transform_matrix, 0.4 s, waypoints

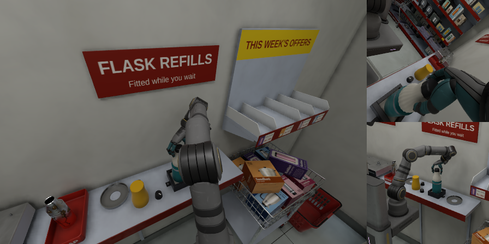R 442 -66 200, 0 0 -100, -13 99 0, 49, tips 13 8 104, 18 70 105, 3 70 105. Base. Camera 20 119 653, 75 -37 -54, -44 -90 0
matrix: -0.991 -0.134 0.004 0.442 -0.134 0.991 0.000 -0.066 -0.004 -0.001 -1.000 0.200; gripper: 0.049; thumb: 0.013 0.008 0.104; index: 0.018 0.070 0.105; middle: 0.003 0.070 0.105
base: 0.000 0.000 0.000

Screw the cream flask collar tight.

matrix: -0.981 -0.193 0.000 0.441 -0.193 0.981 0.000 -0.066 0.000 0.000 -1.000 0.200; gripper: 0.047; thumb: 0.013 0.011 0.104; index: 0.018 0.067 0.105; middle: 0.003 0.067 0.105
